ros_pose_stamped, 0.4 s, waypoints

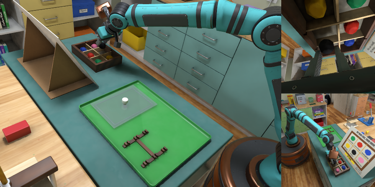R 853 -602 77, 32 -51 -80, 85 53 0, 31. Base. Camera 910 406 600, -22 -74 -63, -98 18 12
pose: {position: {x: 0.8531, y: -0.6022, z: 0.0771}, orientation: {x: 0.459, y: 0.830, z: -0.153, w: 0.279}}
gripper: {position: 0.0306}
base: {forward: 0.0000, left: 0.0000, turn_left: 0.000}

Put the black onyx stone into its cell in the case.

pose: {position: {x: 0.8536, y: -0.6020, z: 0.0656}, orientation: {x: 0.459, y: 0.830, z: -0.153, w: 0.279}}
gripper: {position: 0.0000}
